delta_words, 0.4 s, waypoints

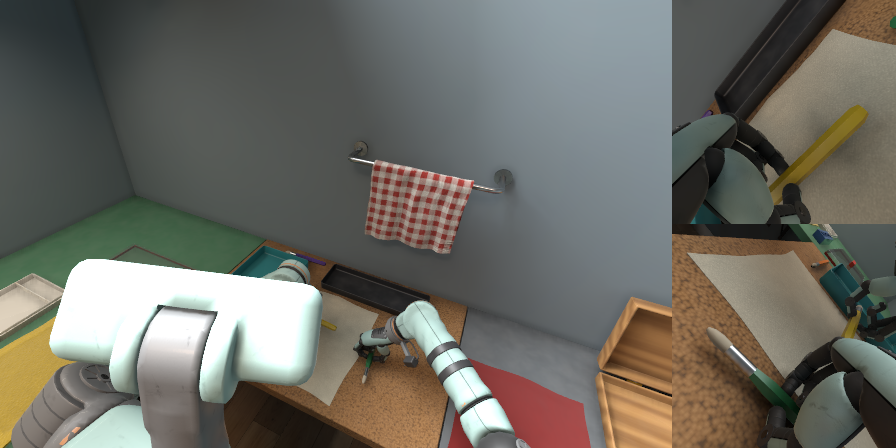R 113 758 541, 0 100 0, -94 0 35, 4, tips 15 27 90, 16 50 90, 5 37 60. L -42 724 639, -8 99 -13, -45 -15 -88, 4, tips 14 -26 90, 15 -48 92, 5 -38 53. Base. Camera 1559, 2 55 84, 100 -4 0

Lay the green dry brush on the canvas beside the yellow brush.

R left 1 up 43 near 1 tipaway 0 close 4t500506498i500495499m500500496 L right 26 down 30 away 4 tipnear 1 close 4t500496498i501505497m500500500 B500500500
